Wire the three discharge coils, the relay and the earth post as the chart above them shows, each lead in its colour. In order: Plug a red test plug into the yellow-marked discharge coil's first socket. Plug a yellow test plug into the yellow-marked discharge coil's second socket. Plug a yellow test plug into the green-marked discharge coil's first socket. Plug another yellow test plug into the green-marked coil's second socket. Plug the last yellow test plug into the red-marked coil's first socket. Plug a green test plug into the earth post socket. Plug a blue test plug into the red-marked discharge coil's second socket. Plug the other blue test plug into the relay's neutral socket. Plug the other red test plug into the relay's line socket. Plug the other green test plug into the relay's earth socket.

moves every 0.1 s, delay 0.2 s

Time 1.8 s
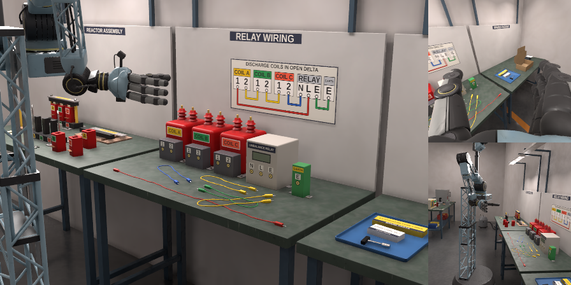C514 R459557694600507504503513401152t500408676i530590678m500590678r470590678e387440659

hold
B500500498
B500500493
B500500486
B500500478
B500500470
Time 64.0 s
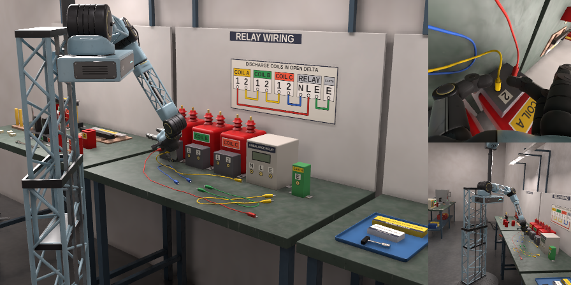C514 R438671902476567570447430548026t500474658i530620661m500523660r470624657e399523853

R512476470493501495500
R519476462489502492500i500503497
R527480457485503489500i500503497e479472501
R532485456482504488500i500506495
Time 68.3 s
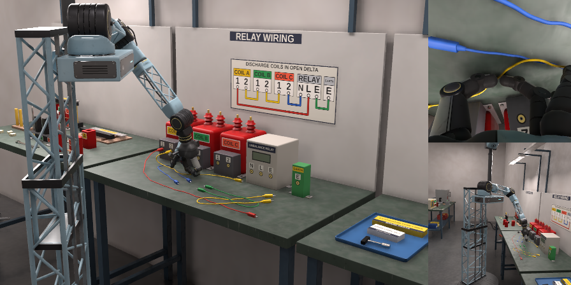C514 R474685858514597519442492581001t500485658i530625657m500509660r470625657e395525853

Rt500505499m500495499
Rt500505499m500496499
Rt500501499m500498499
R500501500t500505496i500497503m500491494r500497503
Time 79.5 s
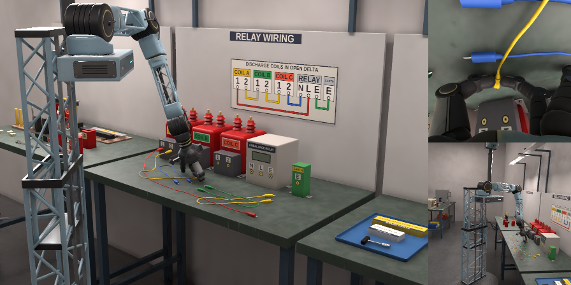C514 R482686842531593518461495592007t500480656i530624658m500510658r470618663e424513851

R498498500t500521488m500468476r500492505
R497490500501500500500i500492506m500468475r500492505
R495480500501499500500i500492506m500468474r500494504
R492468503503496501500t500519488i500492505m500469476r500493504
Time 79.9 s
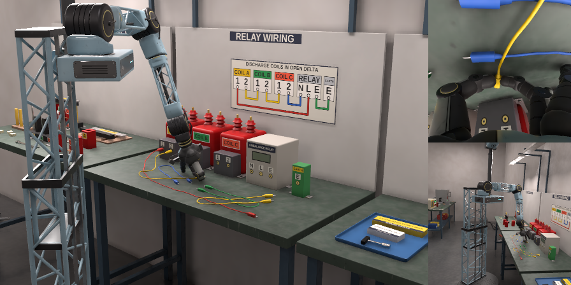C514 R481685842530593519461494592006t500481657i530619661m500510660r470608670e424511851

R487460509505494502500t500516490i500492505m500473480r500493504
R482455517508491503500t500513493i500492505m500478485r500494503e503457496
R476455524511488505500t500512493i500492505m500479486r500496502e505459494
R471464530514484507500t500515492i500492505m500476483
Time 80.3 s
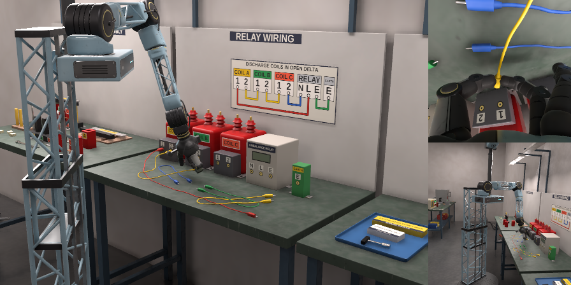C514 R477671845527593526456488589006t500481657i530609668m500510660r470600675e424496850

R468478534516482509500t500517490i500492504m500473480r500499500
R467496537516482511500t500519488i500492504m500470477
R469510539515482512500t500521487i500493503m500468474
R477521537513484510500i500496502r500498500e528531495
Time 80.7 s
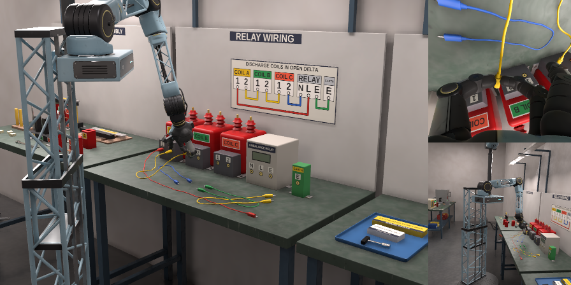C514 R465659858510587548440467573006t500481657i530599674m500510660r470597676e430488847

R487526532510488509500e523536496
R496524526506492506500t500520486e518531496
R504518520503496504500
R507512513502498502500
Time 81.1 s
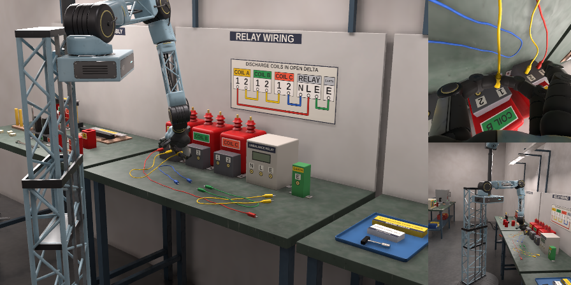C514 R456666873489579560433449554006t500482657i530594676m500510660r470595676e439500846

R506507507
R503503503t500518489i500498501m500471478r500498501
R501501501t500514491i500494503m500475482r500493503
Rt500511493i500492503m500480486r500492503
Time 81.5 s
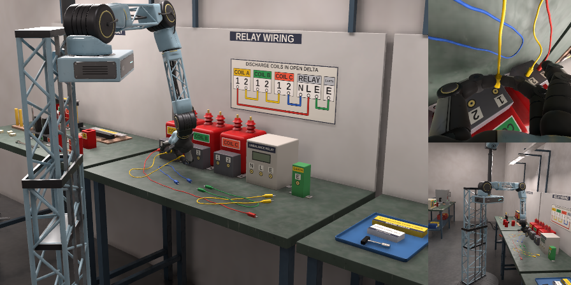C514 R458671878485577562433446551006t500481657i530594676m500510660r470595676e442505845

Rt500509495i500497501m500484490r500496502
Ri500502499r500502500
Ri500505498r500504499
Ri500505498r500504498
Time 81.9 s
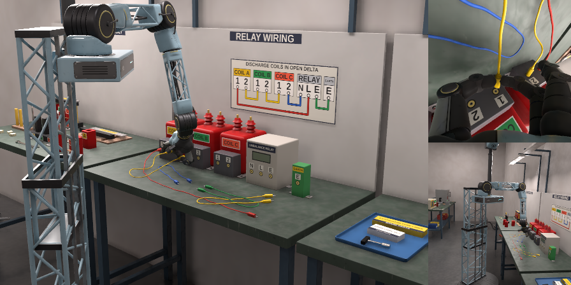C514 R458671878485577562433446551006t500481657i530588679m500510660r470588679e442505844

hold
hold
R502499502498499501500
R505498504496498503500
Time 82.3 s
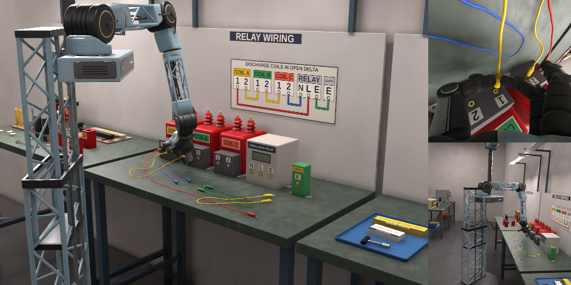C514 R458671878485577562433446551006t500481657i530593677m500510660r470593677e442505845

R507497506496498503500t500510494i500501500m500482489r500501500
R508499505497498503500t500509495m500484490
R505500505
R504501506
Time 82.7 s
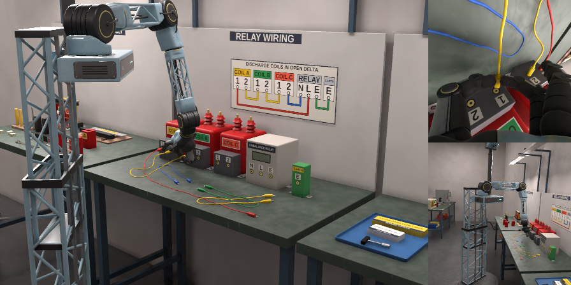C514 R460671880481579558434446552006t500481657i530594677m500510660r470594677e445503843

R502501506
R502501504
R503501504
R503501503
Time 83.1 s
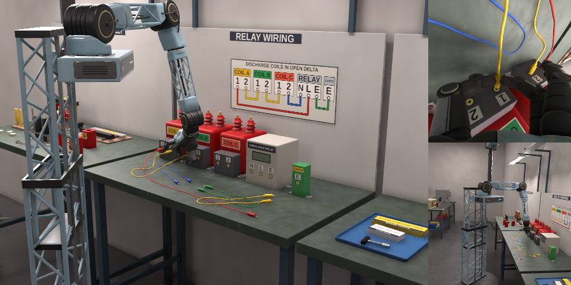C514 R461671882480580557434446552006t500481657i530594677m500510660r470594677e446504843

R502500502
Rt500512493m500481487
Rt500514492m500478485
Rt500516490m500474482
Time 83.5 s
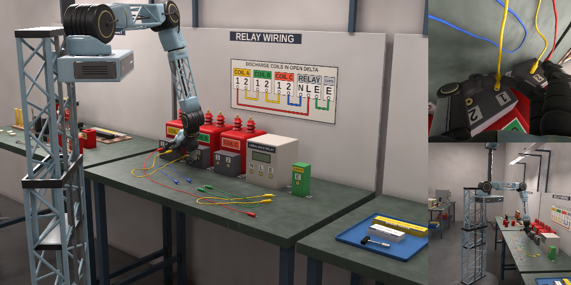C514 R462672883480579557434446552006t500481657i530594677m500510660r470594677e446504843

R501500502t500519488m500470477
R502500503t500521486m500468474
R504499504
R505499505
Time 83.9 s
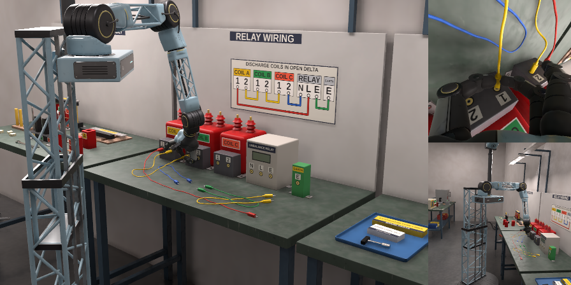C514 R462672883480580557434446552006t500481657i530594677m500510660r470594677e446504843

R505499506
R504499504
hold
hold
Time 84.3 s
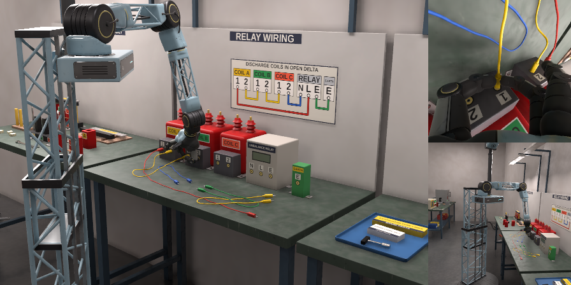C514 R463672884480580557434446552006t500481657i530594677m500510660r470594677e447504843

hold
hold
R503499504
R504499505
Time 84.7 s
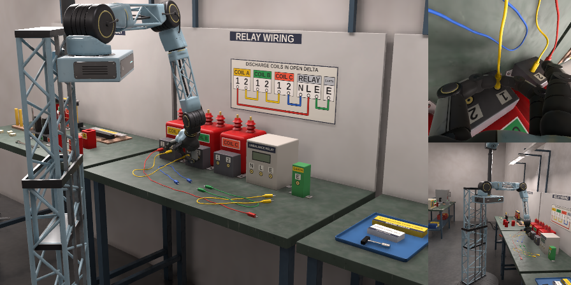C514 R463672884480580557434446552006t500482657i530594677m500510660r470594677e447504842

hold
hold
hold
R504499505
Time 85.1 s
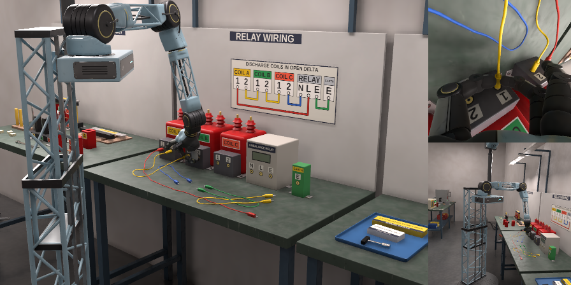C514 R463672884480580557434446552006t500482657i530594677m500510660r470594677e447504842

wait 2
R504498505t500511494m500482489
Rt500500501m500499500
Rt500499500m500500501
Rm500501500
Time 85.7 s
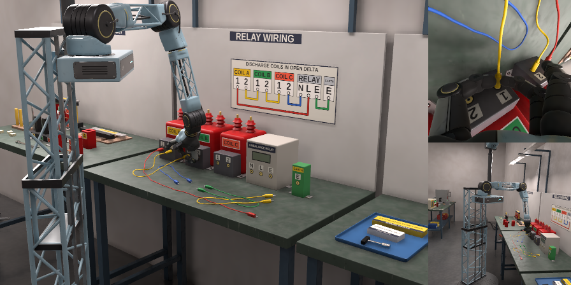C514 R464671884480580557434446552006t500481657i530594677m500510660r470594677e447504842

R499500499500501499500t500499500m500501500
R496500495500502499500t500498500m500502500
R492501493501504499500t500495500m500504500
R491502492501505498500m500504499
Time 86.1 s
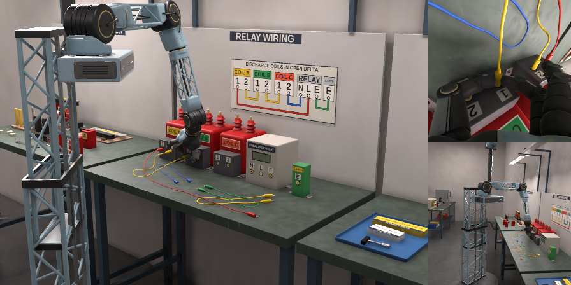C514 R464671885481580557434446553008t500480657i530594677m500512661r470594677e447504842

R491503493501505498500t500498500i500507497m500504500r500507497
R493503495501504498500t500501500i500517491m500503499r500517491
Rt500503501i500519489m500502500r500523486
Rt500503501i500516489r500519487
